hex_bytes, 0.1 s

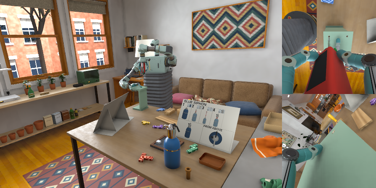R -34 471 1980, 79 11 -60, -18 98 -5, 8, tips 0 -22 145, 1 6 144, -8 5 142. L 10 270 2001, 2 100 -1, -13 -1 -99, 38, tips 0 24 145, 21 -19 145, -28 -6 145. Base. Camera 705, -2 26 97, 100 7 0

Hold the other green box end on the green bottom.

800800800800800800AE8800800800800800800800800800801802836800800800D54800800800800800800800800800800800800
